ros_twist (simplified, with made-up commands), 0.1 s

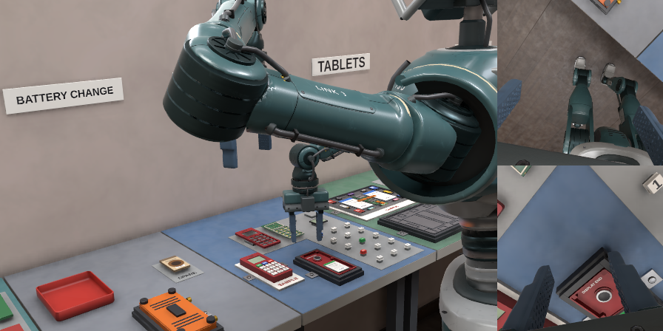R 415 -266 871, -4 7 -100, -86 -51 0, 54. L 327 202 1211, -1 0 -100, 0 -100 0, 110. Base. Camera -45 920 1401, 45 -86 -26, -89 -45 -4

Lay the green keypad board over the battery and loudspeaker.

right_twist: {linear: {x: 0.149, y: -0.136, z: 0.001}, angular: {x: -0.09, y: -0.04, z: 0.64}}
right_gripper: {position: 0.067}
left_twist: {linear: {x: 0.000, y: 0.000, z: 0.000}, angular: {x: 0.00, y: 0.00, z: 0.00}}
left_gripper: {position: 0.110}
cmd_vel: {linear: {x: 0.000, y: 0.000}, angular: {z: 0.00}}
